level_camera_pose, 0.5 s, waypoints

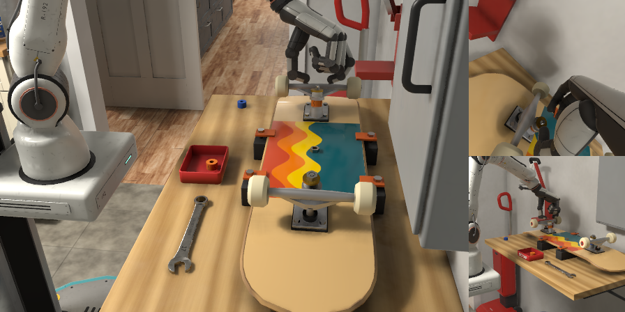R 174 437 1078, -4 98 -21, 99 0 -17, 21, tips 24 37 155, 24 97 156, 9 62 105, -14 57 93, -30 55 85. Base. Camera 573, -2 50 87, 100 4 0
R544609519496598479599500483021t500500500i500500500m500500500r500500500l500500500 B500500500

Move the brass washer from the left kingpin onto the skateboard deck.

R544613519496598479599500483021r500500499l501500499
